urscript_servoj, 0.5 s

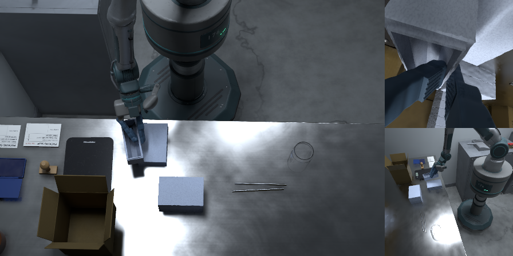R joints 74 48 124 -50 -38 10, 292 -495 110, 59 -35 -73, 53 85 1, 6. Torso joints 238. Camera 908 -843 1758, -29 28 -92, 69 72 0
servoj([1.2935, 0.8348, 2.1608, -0.8725, -0.6582, 0.1765])
rq_move(239)
set_torso([0.238])

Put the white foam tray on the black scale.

servoj([1.3968, 0.9493, 1.9016, -0.9337, -0.5479, 0.3458])
rq_move(235)
